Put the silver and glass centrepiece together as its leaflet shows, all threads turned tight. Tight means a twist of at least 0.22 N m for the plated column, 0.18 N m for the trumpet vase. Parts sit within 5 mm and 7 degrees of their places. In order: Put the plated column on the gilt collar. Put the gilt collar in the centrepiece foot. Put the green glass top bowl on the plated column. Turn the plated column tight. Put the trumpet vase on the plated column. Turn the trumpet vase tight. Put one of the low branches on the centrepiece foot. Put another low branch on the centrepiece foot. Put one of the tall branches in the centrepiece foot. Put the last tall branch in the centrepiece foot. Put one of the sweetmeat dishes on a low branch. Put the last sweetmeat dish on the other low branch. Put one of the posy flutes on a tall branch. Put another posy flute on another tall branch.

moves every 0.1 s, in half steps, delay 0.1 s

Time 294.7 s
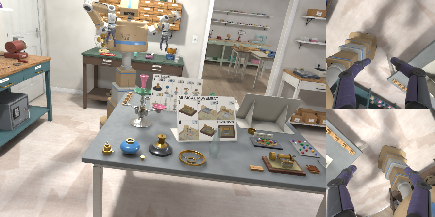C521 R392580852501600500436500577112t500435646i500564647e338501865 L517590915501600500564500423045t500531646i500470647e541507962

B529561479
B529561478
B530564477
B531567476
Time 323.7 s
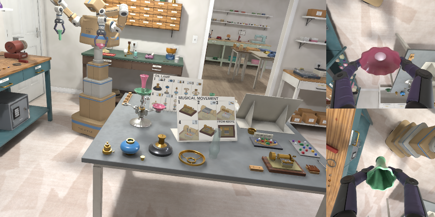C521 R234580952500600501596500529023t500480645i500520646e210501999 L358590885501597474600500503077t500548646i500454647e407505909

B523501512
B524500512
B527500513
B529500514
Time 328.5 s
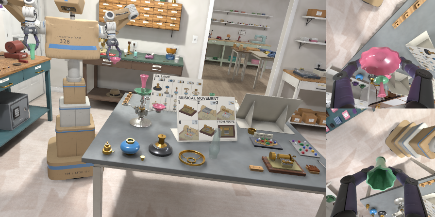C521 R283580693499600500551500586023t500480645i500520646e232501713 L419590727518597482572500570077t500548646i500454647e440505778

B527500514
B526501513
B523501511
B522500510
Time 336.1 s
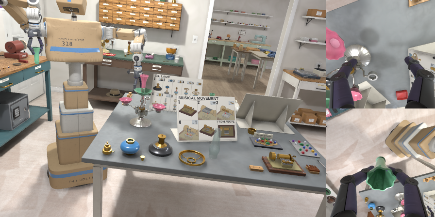C521 R302580666499600500543500590023t500480645i500520646e249501681 L469638705505600498529500596112t500564646i500436647e463546756

L513506532
hold
hold
hold
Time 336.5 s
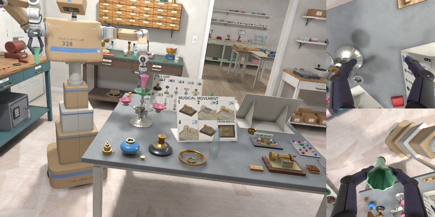C521 R302580666499600500543500590023t500480645i500520646e250501681 L474640713500600500529500596112t500564646i500436647e466547761

hold
hold
L496496501
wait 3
B498500500
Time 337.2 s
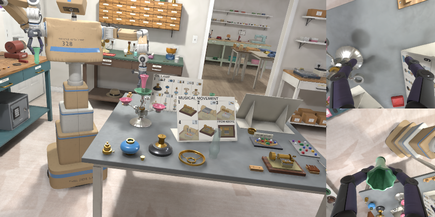C521 R302580666499600500543500590023t500480645i500520646e250501681 L473640713500600500529500596112t500564646i500436647e466547761

B492501500
B484502500
B474503500
B465504500
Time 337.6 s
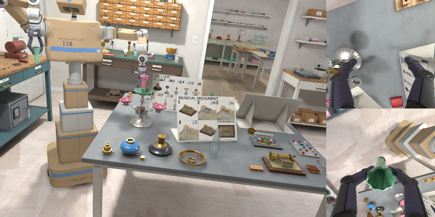C521 R301580670499600500543500590023t500480645i500520646e248501684 L472640717500600500529499596112t500564646i500436647e465547764

B457504500
L499496502 B450505500
B443506500
B438507500
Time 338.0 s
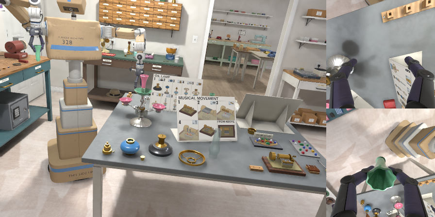C521 R294580689499600500543500590023t500480645i500520646e242501701 L466640735500600500529500596112t500564646i500436647e459547781

B433507500
B430508500
B428508499
B428508499
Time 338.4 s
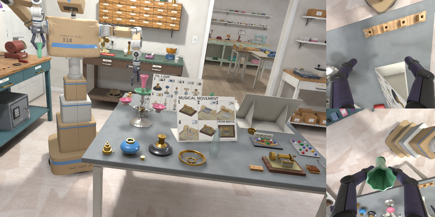C521 R285580716499600500543500590023t500480645i500520646e234501726 L457640762500600500529500596112t500564646i500436647e451547807

B428507500
B429507500
B433507500
B436507500
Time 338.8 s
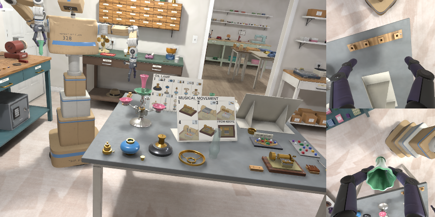C521 R275580744499600500543500590023t500480645i500520646e224501755 L447640790500600500529500596112t500564646i500436647e441547834

B442506500
B448506500
B456505500
B463504500
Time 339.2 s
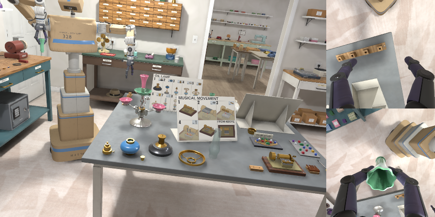C521 R268580766499600500543500590023t500480645i500520646e216501778 L439640813500600500529500596112t500564646i500436647e432547858

B472503500
B481502500
B490501500
B496502499
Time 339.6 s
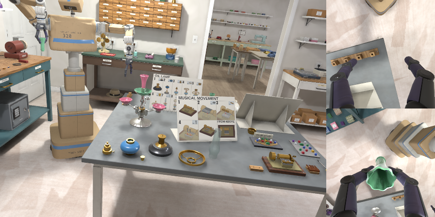C521 R264580776499600500543500590023t500480645i500520646e212501790 L436640823500600500529500596112t500564646i500436647e428547869

B499505498
B498510498
B496515496
B495521495
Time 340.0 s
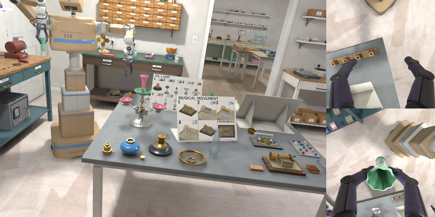C521 R266580778499600500544500590023t500480645i500520646e213501793 L437640824500600501529499596112t500564646i500436647e430547872

B494526494
B492531492
B490536491
B489540490
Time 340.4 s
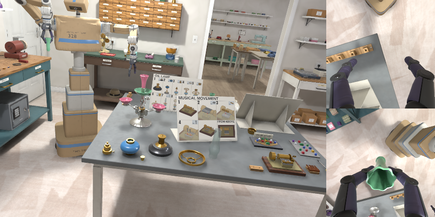C521 R273580787500600500546500589023t500480645i500520646e220501801 L446640828500600500531500595112t500564646i500436647e438547876

B489544489
B488548488
B487552488
B486555487
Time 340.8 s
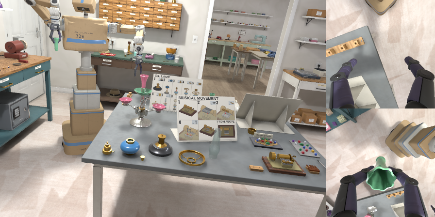C521 R285580800499600500548500587023t500480645i500520646e232501816 L459640836500600500534500594112t500564646i500436647e453547883

B485558486
B484560485
B484563484
B484564484
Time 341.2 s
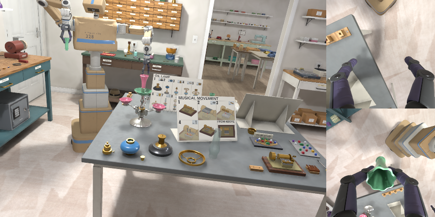C521 R302580816500600500552500585023t500480645i500520646e249501834 L477640845500600500538500592112t500564646i500436647e472547893

B483563485
B483566484
B483566484
Rt500516493i500479493 B483565484
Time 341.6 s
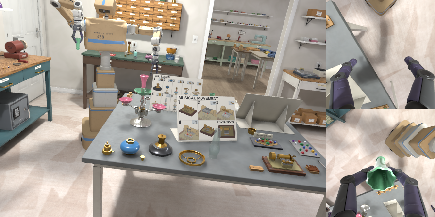C521 R321580834499600500556500583023t500480645i500520646e269501853 L498640854500600500542500591112t500564646i500436647e494547902

B484563484
B484564484
B484561485
B484560486
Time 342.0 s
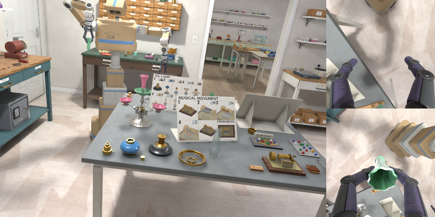C521 R341580850499600500560500580023t500482644i500521647e290501872 L518640862500600500547500588112t500564646i500436647e517547910

B485557486
Ri500477491 B486553487
B487552487
B488547488
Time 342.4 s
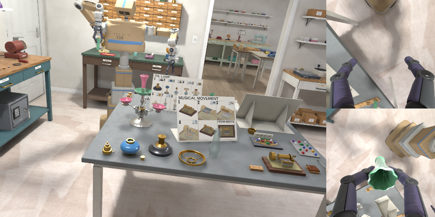C521 R359580863499600500563500578023t500482644i500521647e309501888 L536640869500600500550500587112t500564646i500436647e538547916

B489543490
B490538491
B491534492
B492530492
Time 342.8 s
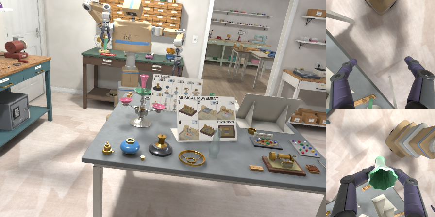C521 R373580873499600500565500576023t500482644i500521647e324501899 L550640873500600500553500585112t500564646i500436647e554547921

B493525494
B495520495
Rt500514495 B496514496
B498509497
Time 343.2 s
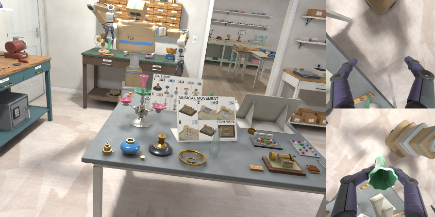C521 R381580878499600500566500575023t500482644i500521647e333501906 L558640875500600500554500584112t500564646i500436647e563547923

B500504499
B502504499
B507507498
B512512497
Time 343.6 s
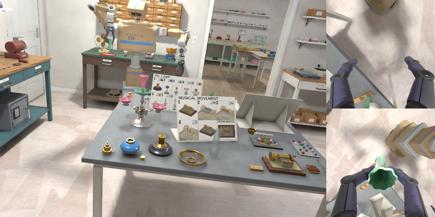C521 R382580878500600500567500574023t500481645i500521647e336501907 L559640874500600500555500584112t500564646i500436647e566547923

B518517495
B523522493
B528527492
B532531491
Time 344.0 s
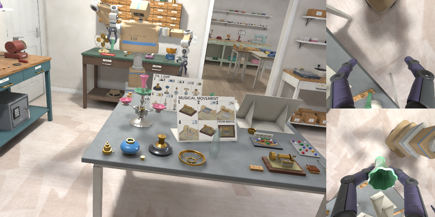C521 R390580872500600500568500573023t500481645i500521647e343501902 L567640866500600500556500583112t500564646i500436647e573547915

B535534489
B539539488
B542541488
B545544487
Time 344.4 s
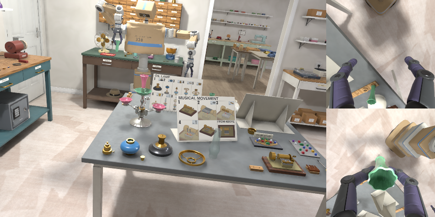C521 R404580861500600500570500571023t500481645i500521647e357501893 L581640849500600500558500581112t500564646i500436647e587547899

B546545486
B548546486
B548546486
B546546486
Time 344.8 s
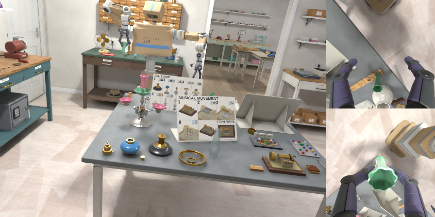C521 R422580846499600500573500568023t500481645i500521647e376501880 L598640826500600500562500579112t500564646i500436647e606547877

B545545486
B545544487
Ri500476490 B542541488
B541540488
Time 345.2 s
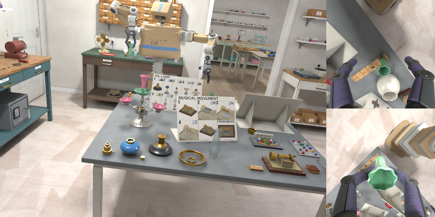C521 R438580831499600500576500565023t500481645i500521647e393501867 L614640805500600500565500576112t500564646i500436647e624547854

B537536489
B534533490
B529528491
B524524493
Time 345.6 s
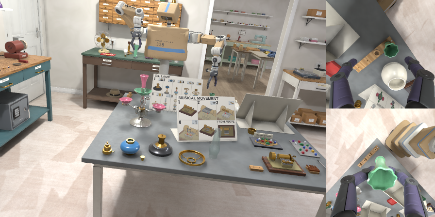C521 R451580818499600500578500563023t500481645i500521646e408501855 L626640786500600500567500574112t500564646i500436647e638547835

B520519494
B515514496
B509509497
hold
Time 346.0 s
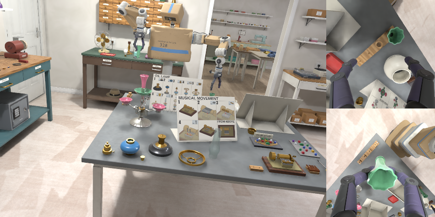C521 R457580811499600500579500562023t500481645i500521646e415501848 L631640777500600500568500573112t500564646i500436647e645547824

hold
hold
hold
hold
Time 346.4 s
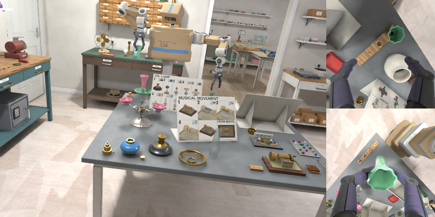C521 R457580811500600500579500562023t500481645i500521646e416501848 L631640776500600500568500573112t500564646i500436647e646547823

L499506525500490500500t500493500i500505500
L499514552500480500500t500486500i500511500
L500522579500472500500t500488500i500511500
L501528589500468500500i500511500
